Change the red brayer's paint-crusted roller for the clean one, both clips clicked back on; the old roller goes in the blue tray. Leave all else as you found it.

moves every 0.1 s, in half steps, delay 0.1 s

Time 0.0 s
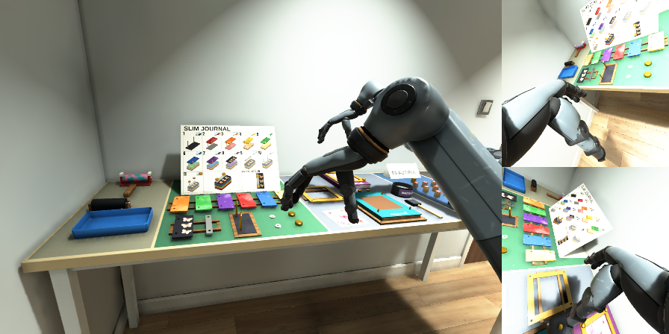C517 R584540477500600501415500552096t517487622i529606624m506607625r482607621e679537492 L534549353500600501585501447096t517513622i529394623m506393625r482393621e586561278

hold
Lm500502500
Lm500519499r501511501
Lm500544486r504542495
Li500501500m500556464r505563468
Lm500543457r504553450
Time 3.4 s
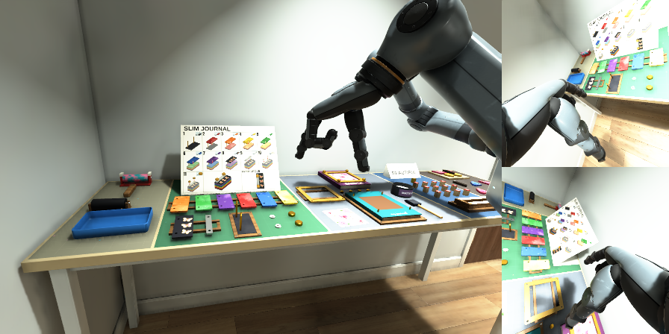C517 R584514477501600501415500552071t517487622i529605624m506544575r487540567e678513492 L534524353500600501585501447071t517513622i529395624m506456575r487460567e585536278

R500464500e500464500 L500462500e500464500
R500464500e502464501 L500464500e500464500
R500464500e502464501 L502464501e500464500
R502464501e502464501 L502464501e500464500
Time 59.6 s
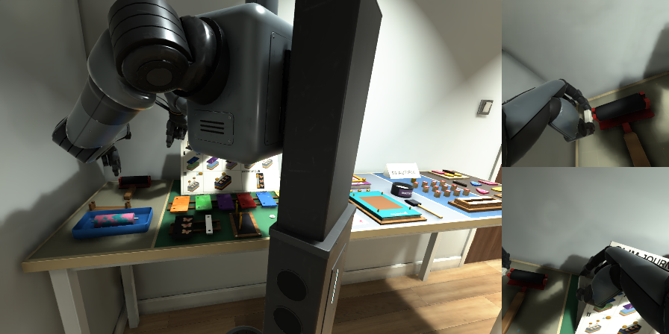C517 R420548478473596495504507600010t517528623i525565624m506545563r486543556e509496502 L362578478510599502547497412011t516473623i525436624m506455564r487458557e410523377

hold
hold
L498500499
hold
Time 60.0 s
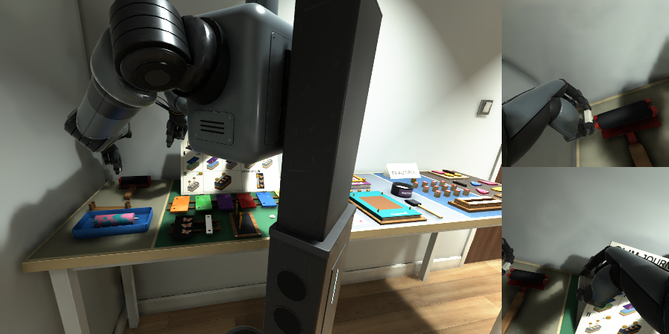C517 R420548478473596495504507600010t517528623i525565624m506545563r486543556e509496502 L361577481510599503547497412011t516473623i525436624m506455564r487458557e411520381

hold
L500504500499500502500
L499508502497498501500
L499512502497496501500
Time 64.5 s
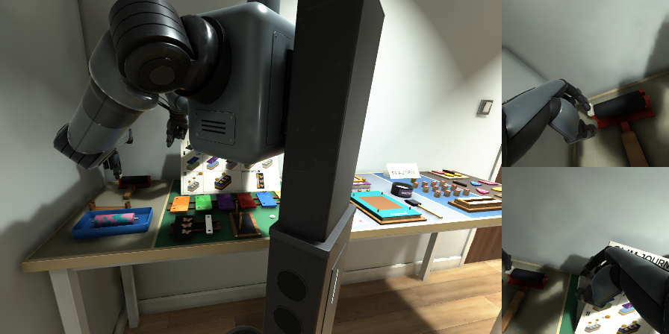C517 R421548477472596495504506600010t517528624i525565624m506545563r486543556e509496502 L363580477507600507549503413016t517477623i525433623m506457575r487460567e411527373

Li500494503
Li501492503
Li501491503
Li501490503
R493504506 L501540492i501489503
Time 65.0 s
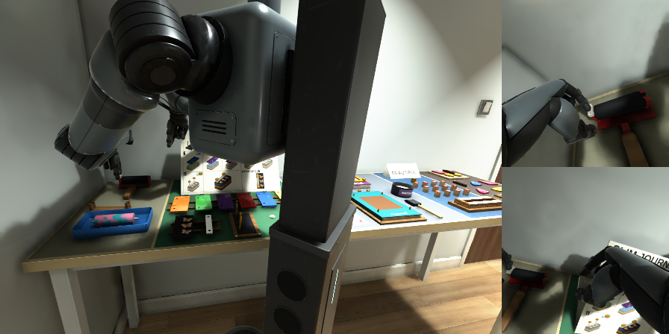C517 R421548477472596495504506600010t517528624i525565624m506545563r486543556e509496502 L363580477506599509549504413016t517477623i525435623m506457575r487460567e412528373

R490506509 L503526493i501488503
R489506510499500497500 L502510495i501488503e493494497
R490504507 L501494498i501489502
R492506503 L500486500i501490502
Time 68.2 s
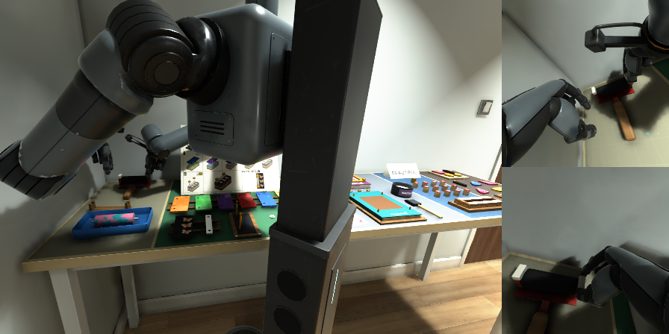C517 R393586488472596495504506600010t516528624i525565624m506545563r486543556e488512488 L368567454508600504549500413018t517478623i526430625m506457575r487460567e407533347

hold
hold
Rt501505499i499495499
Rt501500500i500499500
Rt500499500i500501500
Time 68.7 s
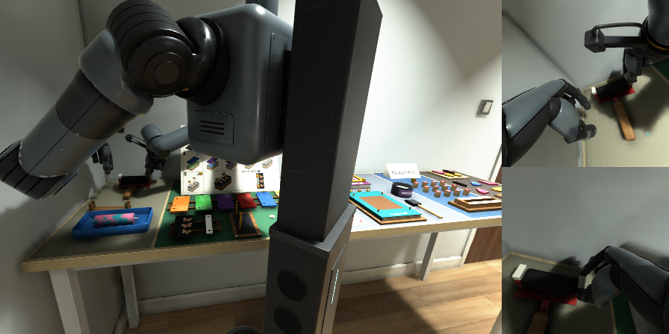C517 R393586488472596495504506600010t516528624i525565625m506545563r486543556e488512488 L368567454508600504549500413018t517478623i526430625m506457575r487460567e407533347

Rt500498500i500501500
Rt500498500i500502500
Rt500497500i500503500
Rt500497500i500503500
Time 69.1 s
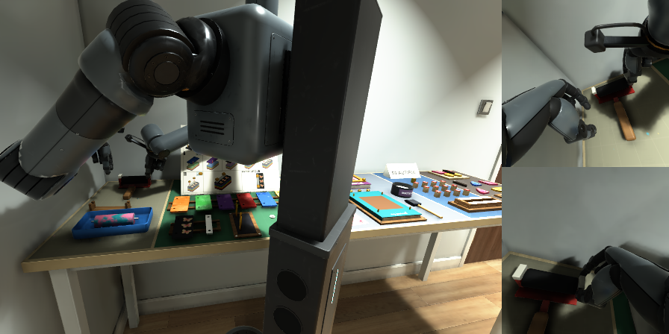C517 R393586488472596495504506600013t516526624i525567625m506545563r486543556e488512488 L368567454508600504549500413018t517478623i526430625m506457575r487460567e407533347

Rt500496500m500499503r500499503
Ri500501500m500500506r500498506
Rt501499500m500500506r500497506
Rm500500506r500498506
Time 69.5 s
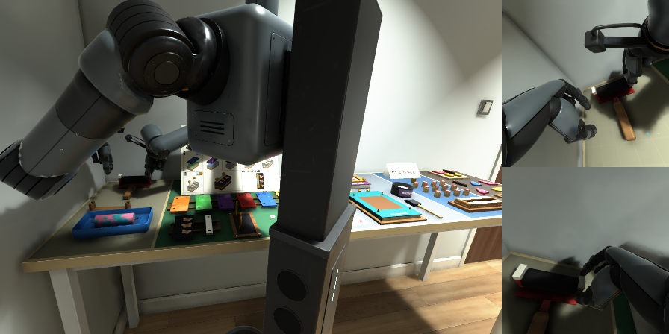C517 R393586488472596495504506600018t516522624i526570625m506544566r487542559e488512488 L368567454508600504549500413018t517478623i526430625m506457575r487460567e407533347

Rm500500506r500499505
hold
Rm500500503
hold
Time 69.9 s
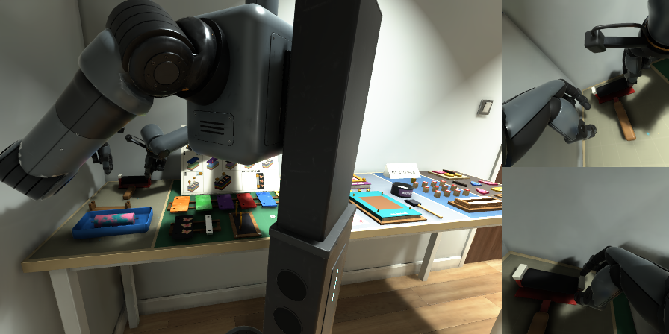C517 R393586488472596495504506600018t517522624i526570625m506544574r487540566e488512488 L368567454508600504549500413018t517478623i526430625m506457575r487460567e407533347

R500496500m500500501
R500486500
R502478495
R504476486
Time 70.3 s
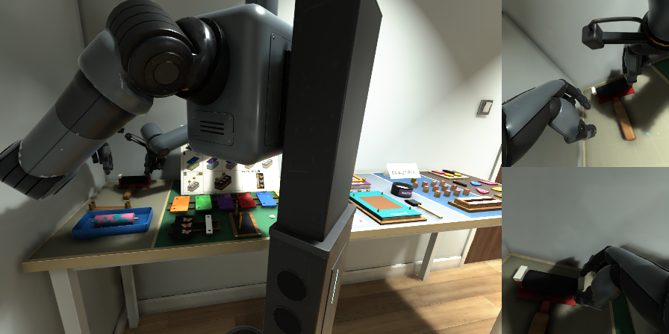C517 R393583487472596495504506600018t517522624i526570625m506544575r487540566e489511489 L368567454508600504549500413018t517478623i526430625m506457575r487460567e407533347

R503480477502500501500e497488503
R503490473503500499500
R504504476
R503520488
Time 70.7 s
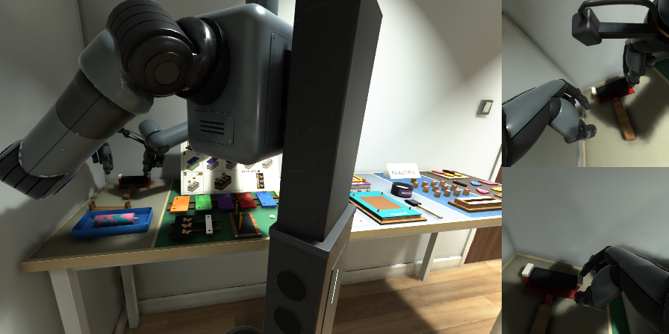C517 R394581482472596496504505600018t517522624i526570625m506544575r487540566e488510489 L368567454508600504549500413018t517478623i526430625m506457575r487460567e407533347

R502528496
R501536498500498500500
R499546497
R499550497i500502502
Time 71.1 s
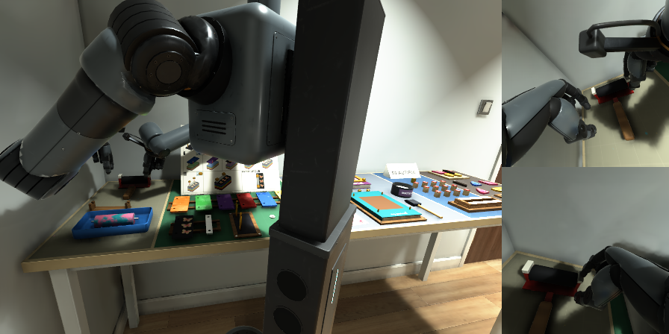C517 R394583483470595499504502600017t517522624i525568623m506544575r487540566e488512488 L369566454507600505549500413018t517478623i526430625m506457575r487460567e407533347

R500550496i500503502
R499550493i500505503 L492506503
L492506503
Ri501506503
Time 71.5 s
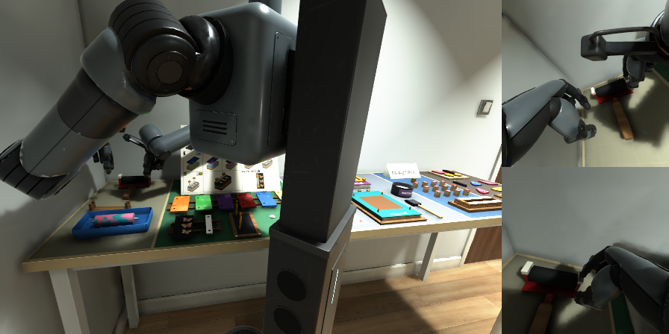C517 R394583483469595501504501600017t517522624i525567623m506544575r487540566e487512487 L369566453507600505549500413018t517478623i526430625m506457575r487460567e407533347

Ri501507503
R498544495i501507503
R498530495i501508503
R499514497
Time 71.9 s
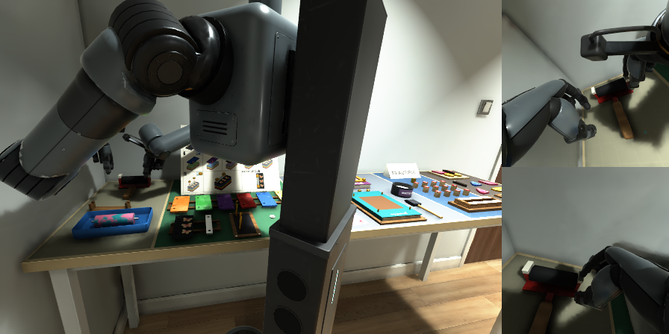C517 R394582482470595500504501600018t517522624i526569625m506544575r487540566e487512488 L369567453508600505549500413018t517478623i526430625m506457575r487460567e407533347

R498498499e501488507 L493504506
R498482499e500480509
R501464494496500498500
R507446484i500497499 L504498502
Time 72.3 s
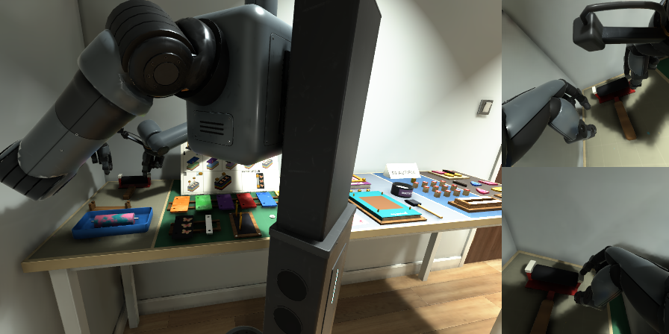C517 R393578481472596497503504600021t517522624i526575627m506544575r487540566e487509489 L367567454508600504549500413018t517477623i526430625m506457575r487460567e407533347

R510432476i500495499
R508424473i500496499
R507424470i500498499e494466508
R507436475
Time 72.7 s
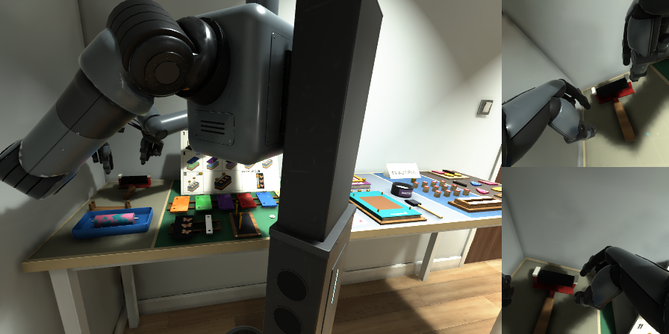C517 R395562475472596497503505600018t517522624i526570625m506544575r487540566e488503492 L368567454508600504549500413018t517478623i526430625m506457575r487460567e407533347

R503448479
R502470486 L499500497
R501490494
hold
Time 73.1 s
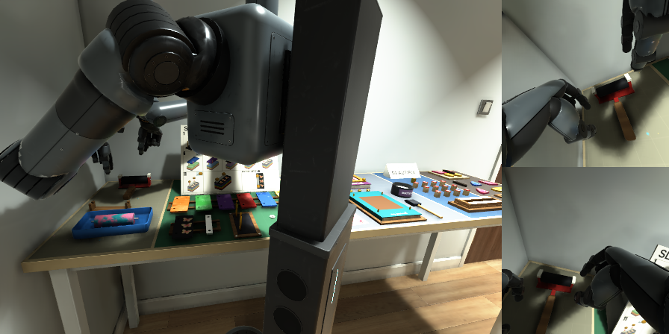C517 R396555472472596497503504600018t517522624i526570625m506544575r487540566e487501492 L368567454508600504549500413018t517478623i526430625m506457575r487460567e407533347

hold
hold
R501500498
hold
hold
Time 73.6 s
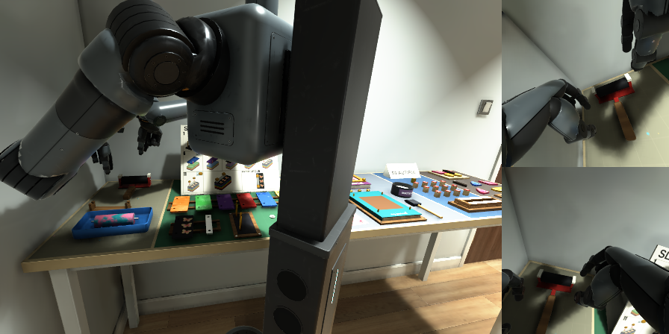C517 R396555472472596497503504600018t517522624i526570625m506544575r487540566e487501492 L368567454508600504549500413018t517477623i526430625m506457575r487460567e407533347

hold
hold
hold
hold
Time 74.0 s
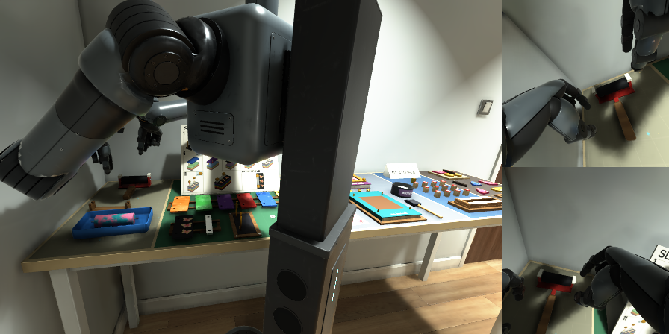C517 R396555472472596497503505600018t517522624i526570625m506544575r487540566e487501492 L368567454508600504549500413018t517478623i526430625m506457575r487460567e407533347

hold
hold
hold
hold
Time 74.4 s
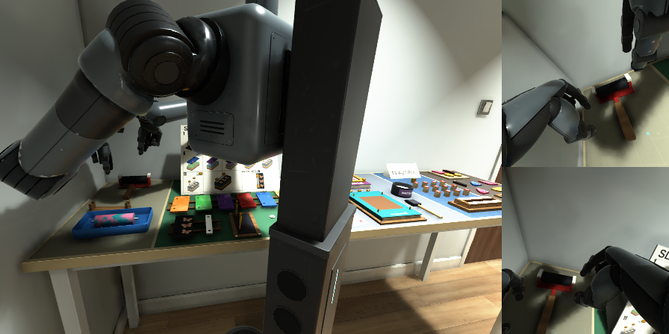C517 R396555472472596497503505600018t517522624i526570625m506544575r487540566e487501492 L368567454508600504549500413018t517478623i526430625m506457575r487460567e407533347

done
